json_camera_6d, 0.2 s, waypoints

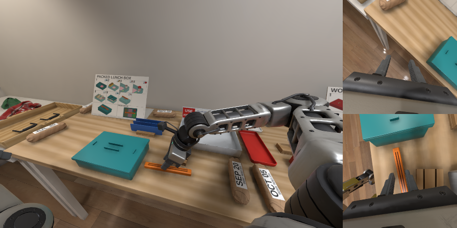R -22 185 437, -45 73 51, 19 -48 86, 29. L -521 129 330, -16 47 87, 96 -15 26, 49. Base. Camera 1284, 0 -87 -49
{"right": {"position": [-0.022, 0.185, 0.437], "rotation": [-0.875, -0.479, -0.075, 0.190, -0.481, 0.856], "gripper": 0.029}, "left": {"position": [-0.521, 0.129, 0.330], "rotation": [-0.248, -0.869, 0.429, 0.955, -0.146, 0.257], "gripper": 0.049}, "base": [0.000, 0.000, 0.000]}

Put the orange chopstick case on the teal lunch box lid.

{"right": {"position": [-0.019, 0.203, 0.448], "rotation": [-0.872, -0.484, -0.072, 0.195, -0.479, 0.856], "gripper": 0.029}, "left": {"position": [-0.520, 0.128, 0.331], "rotation": [-0.248, -0.869, 0.429, 0.955, -0.146, 0.257], "gripper": 0.049}, "base": [-0.001, 0.000, -0.001]}
